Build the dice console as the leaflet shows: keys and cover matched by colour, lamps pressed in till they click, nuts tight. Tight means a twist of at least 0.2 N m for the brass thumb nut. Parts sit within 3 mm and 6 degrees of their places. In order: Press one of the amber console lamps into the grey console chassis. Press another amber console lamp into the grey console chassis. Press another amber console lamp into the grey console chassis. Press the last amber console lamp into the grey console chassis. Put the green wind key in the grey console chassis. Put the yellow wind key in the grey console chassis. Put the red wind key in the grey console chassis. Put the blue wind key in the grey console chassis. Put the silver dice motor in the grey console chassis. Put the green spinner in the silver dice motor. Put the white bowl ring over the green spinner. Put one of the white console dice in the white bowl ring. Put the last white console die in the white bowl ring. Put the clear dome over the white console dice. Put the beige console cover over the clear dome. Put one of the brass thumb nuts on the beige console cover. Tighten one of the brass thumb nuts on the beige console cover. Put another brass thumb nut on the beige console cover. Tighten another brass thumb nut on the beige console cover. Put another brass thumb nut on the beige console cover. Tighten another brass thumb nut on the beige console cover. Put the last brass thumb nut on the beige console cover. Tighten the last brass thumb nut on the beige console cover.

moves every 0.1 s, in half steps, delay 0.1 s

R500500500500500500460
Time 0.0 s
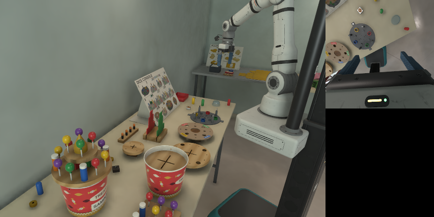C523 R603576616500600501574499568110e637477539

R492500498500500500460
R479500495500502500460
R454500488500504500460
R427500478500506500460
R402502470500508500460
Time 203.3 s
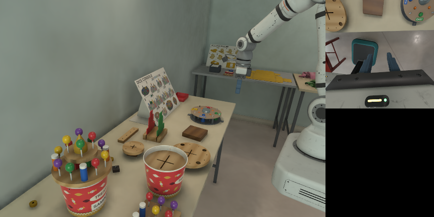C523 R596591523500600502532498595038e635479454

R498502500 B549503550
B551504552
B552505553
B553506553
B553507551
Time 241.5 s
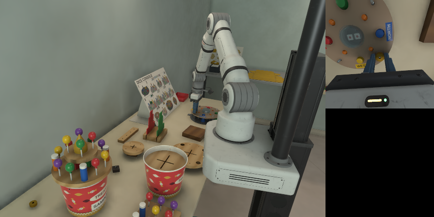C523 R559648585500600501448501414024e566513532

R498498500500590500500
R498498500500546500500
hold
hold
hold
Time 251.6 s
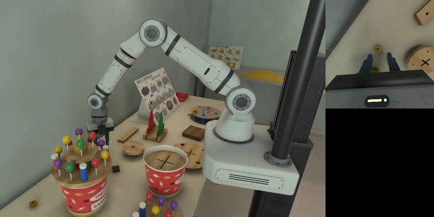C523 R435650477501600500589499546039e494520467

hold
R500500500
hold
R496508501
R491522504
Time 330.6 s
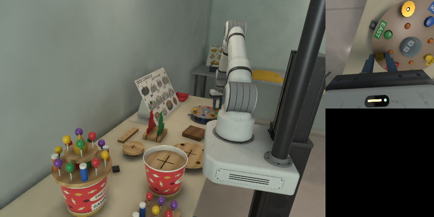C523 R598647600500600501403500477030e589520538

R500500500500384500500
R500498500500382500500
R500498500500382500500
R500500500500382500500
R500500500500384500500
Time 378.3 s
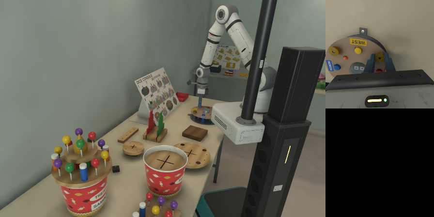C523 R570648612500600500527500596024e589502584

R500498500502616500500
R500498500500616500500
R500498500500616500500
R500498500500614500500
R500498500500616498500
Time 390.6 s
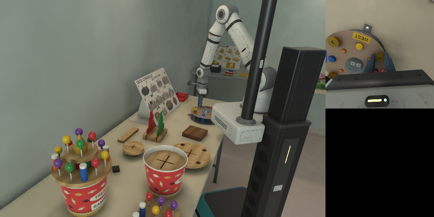C523 R570648612500600501504499600024e589502584

R500498500502608500500
R500498500502608500500
R500498500500608500500
R500498500500610500500
R500498500500610500500
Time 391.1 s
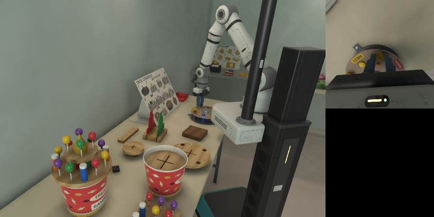C523 R570648612501600501586499552024e589502584

R500498500500608500500
R500498500500608500500
R500498498500608500500
R500498500500606498500
R498498500500594498500
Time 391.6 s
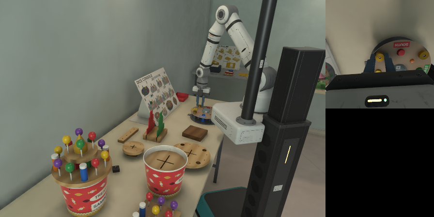C523 R570648612500600500590499456024e589503585

R498498500500580500500
R498498500502570500500
R498498500502560500500
R498498500500548500500
R498498500500538500500
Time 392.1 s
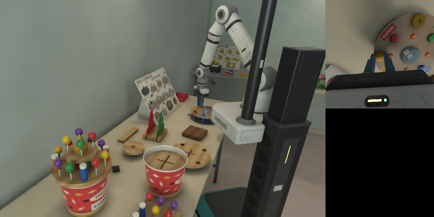C523 R570648612501600500540499408023e588503585

R498498500500522500500
hold
hold
R500498500500502502510
R500498500500502502509
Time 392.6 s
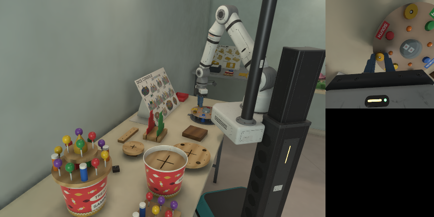C523 R570648612501600499524499403023e588503585

hold
hold
R500498500
R500490500
R500476498
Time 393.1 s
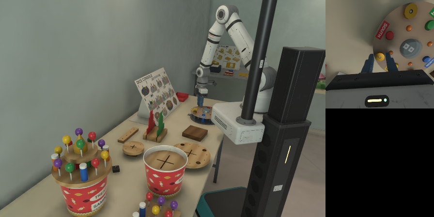C523 R570647612500600499523499403032e589502585

R501454496
R504432491
R516422475
R530424459500500500539
R538442449
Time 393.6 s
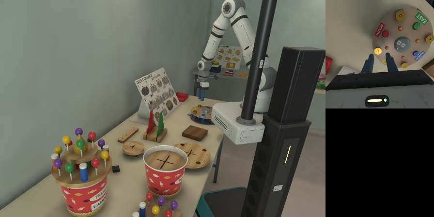C523 R571634610500600499523499403032e595493575

R539464445
R530482456
R519492471
R509498488
hold
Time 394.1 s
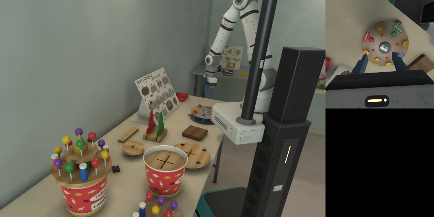C523 R580625598500600500523500403069e604484563

hold
hold
hold
hold
hold
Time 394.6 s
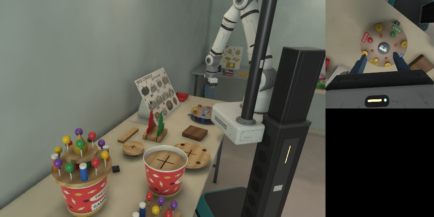C523 R580625598500600499523499403071e604484563

hold
hold
hold
hold
hold
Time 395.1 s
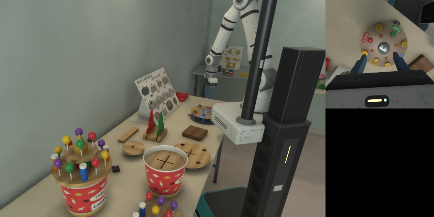C523 R580625598500600499523499403071e604484563

done
